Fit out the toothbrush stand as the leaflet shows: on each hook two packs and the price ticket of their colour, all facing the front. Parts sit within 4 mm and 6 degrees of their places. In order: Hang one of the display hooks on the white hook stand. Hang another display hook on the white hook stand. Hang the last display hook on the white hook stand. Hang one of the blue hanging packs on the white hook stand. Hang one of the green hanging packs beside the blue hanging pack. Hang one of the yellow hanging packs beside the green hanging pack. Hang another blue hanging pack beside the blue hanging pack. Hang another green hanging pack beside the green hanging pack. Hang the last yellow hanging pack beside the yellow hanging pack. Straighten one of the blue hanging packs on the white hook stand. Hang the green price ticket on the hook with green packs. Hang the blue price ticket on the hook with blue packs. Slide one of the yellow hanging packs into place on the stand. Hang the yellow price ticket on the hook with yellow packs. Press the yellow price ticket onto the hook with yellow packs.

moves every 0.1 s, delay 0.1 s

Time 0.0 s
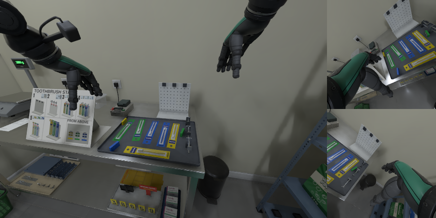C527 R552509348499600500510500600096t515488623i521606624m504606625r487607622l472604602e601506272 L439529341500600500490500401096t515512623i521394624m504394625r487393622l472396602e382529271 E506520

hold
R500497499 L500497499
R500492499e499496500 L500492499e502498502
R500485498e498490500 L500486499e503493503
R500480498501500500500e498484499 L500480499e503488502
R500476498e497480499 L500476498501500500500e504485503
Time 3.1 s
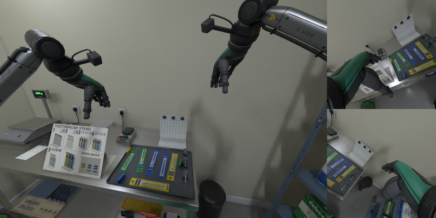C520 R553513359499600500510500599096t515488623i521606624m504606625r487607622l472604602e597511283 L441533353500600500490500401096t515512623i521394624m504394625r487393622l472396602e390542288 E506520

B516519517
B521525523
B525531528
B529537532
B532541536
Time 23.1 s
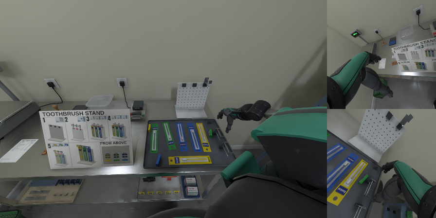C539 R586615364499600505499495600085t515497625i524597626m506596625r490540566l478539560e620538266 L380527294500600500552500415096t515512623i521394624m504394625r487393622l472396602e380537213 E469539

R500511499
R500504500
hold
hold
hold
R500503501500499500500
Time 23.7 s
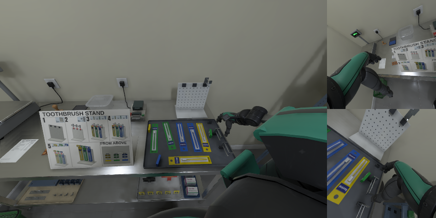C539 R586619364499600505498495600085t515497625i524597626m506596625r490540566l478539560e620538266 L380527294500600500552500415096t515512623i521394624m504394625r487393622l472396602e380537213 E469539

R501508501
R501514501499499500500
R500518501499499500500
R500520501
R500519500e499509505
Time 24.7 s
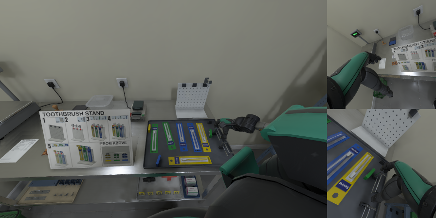C539 R587631365499600504497496600084t515497625i524597626m506596625r490540566l478539560e620542272 L380527294500600500552500415096t515512623i521394624m504394625r487393622l472396602e380537213 E469539

Rt500503499i500497499m500495500
hold
Rt500504500i500496500m500495500
Rt500506500i500494500m500495500
Rt500506500i500494500m500495500
Ri500495500m500495500
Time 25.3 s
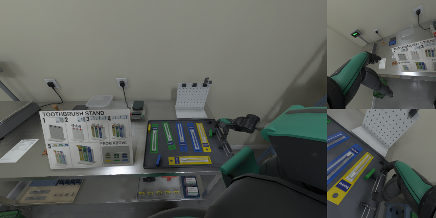C539 R587631365499600504497496600070t515504624i524589625m506589625r490540566l478539560e620542271 L380527294500600500552500415096t515512623i521394624m504394625r487393622l472396602e380537213 E469539

Rt499500500i500495500m500495500
Ri500494500m500495500
Rt500499500m500501500
Rt501511500i500498500m500498499r500500499l501500499
Rt501520499i499495500m500495499r500500497l501500497
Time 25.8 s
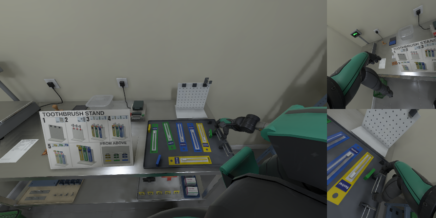C539 R587631365499600504497496600067t515503624i524585625m506586625r490540566l478539559e620542271 L380527294500600500552500415096t515512623i521394624m504394625r487393622l472396602e380537212 E469539

Rt501527498i499491500m500489498
R500499500r500500497
R500496501i499488499m500488498r500500497l501501497
R500491501
R500485500r500500497
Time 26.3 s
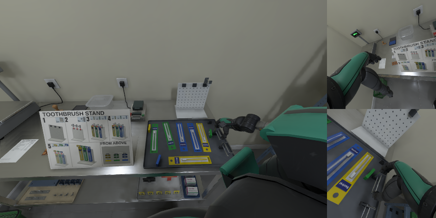C539 R587629365499600503497496600064t515506624i524585625m506585625r490540561l479540555e620541271 L380527294500600500552500415096t515512623i521394624m504394625r487393622l472396602e380537213 E469539

R500476500t501525498r500501497l500500498
R500467500e501490490
R499459502500500499500r500501497l500500498e501491489
R496453505e500491492 Le500500501
R491452512501500497500e500492501
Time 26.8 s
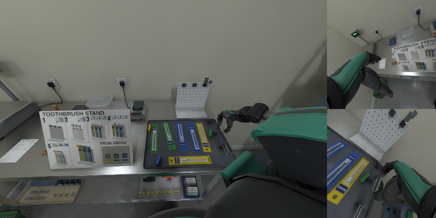C539 R586611366500600504497496600064t515506624i524585625m507585625r490541557l479540552e620536266 L380527294500600500552500415096t515512623i521394624m504394625r487393622l472396602e380537213 E469539

R484456521501500495500r500501499l500501499e499498516
R479458528502500494500
R477460531502500494500
R477461532502501495500t502524498r499501499l500501499
R476462532502501496500
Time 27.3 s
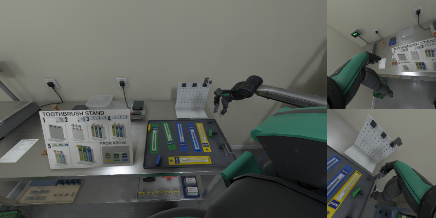C539 R576588379509599507497493600064t515506624i524585625m507585625r490542556l478541551e619535280 L380527294500600500552500415096t515512623i521394624m504394625r487393622l472396602e380537212 E469539

R477463533502501497500
R478463535
R479465538501501500500
R480467540500501501500
R482470544499501502500
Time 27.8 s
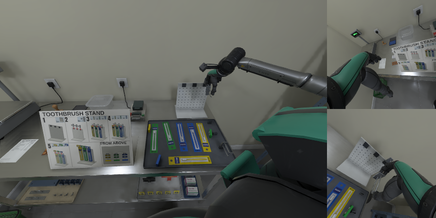C539 R565570399511599507499493600064t515506624i524585625m507585625r489542556l478542551e610533302 L380527294500600500552500415096t515512623i521394624m504394625r487393622l472396602e380537213 E469539

R484473547498500504500
R487480547498499506500
R490488546497498507500e467494533
R493498540497498506500e469494528
R496507531499499504500e476495520
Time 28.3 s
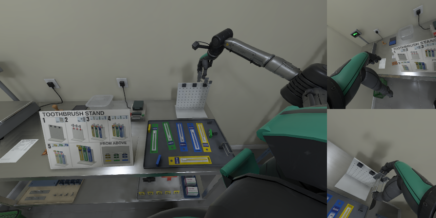C539 R558562422500600501497499600064t515506624i524585625m507585625r489542556l478542551e593531322 L380527294500600500552500415096t515512623i521394624m504394625r487393622l472396602e380537212 E469539

R499513521500500502500e485501512
R501511512
R501507506
R501503502
hold
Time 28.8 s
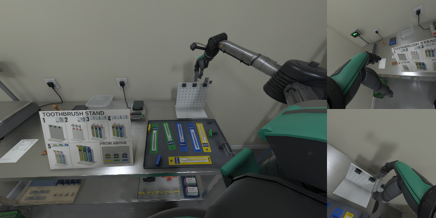C539 R557566429498600500497500600064t515506624i524585625m507585625r489542556l478542551e588531326 L380527294500600500552500415096t515512623i521394624m504394625r487393622l472396602e380537212 E469539

hold
R500501499
R500503499501500500500
R500506498
R500508498
